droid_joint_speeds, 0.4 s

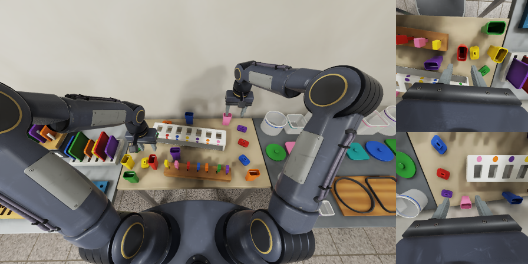R joints -4 39 6 80 -26 65 24, 550 -184 199, 2 0 -100, 7 100 0, 62. L joints -8 21 -5 118 -26 46 19, 389 212 155, 0 0 -100, 6 100 0, 44. Torso joints 524. Base. Camera 46 -1 748, 58 -1 -81, -1 -100 0

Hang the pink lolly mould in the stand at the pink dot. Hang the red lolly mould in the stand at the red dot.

[0.04, 0.62, -0.06, -0.72, -0.01, -0.01, -0.06, 0.44, 0.02, 0.20, -0.10, 0.21, -0.17, -0.42, 0.13, 0.60, 0.000, 0.000, 0.000, 0.000]
